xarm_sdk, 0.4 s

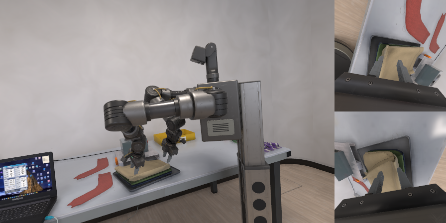R 364 -91 117, 36 -38 -85, -58 62 -53, 38. L 525 59 116, 37 -39 -85, 58 -61 53, 38. Base. Camera 121 1061 545, 17 -98 -12, -98 -16 -11
right.set_servo_cartesian([363.6, -90.7, 116.8, -148.1, 0.2, -136.7])
right.set_gripper_position(297)
left.set_servo_cartesian([524.7, 59.5, 115.8, 147.8, 0.1, 43.6])
left.set_gripper_position(296)
base.move(0.0, 0.0, 0.0)

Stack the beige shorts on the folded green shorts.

right.set_servo_cartesian([371.2, -94.2, 114.7, -150.1, 0.0, -136.7])
right.set_gripper_position(80)
left.set_servo_cartesian([528.1, 51.6, 113.8, 150.3, -0.3, 43.0])
left.set_gripper_position(80)
base.move(-0.1, 0.0, 0.0)
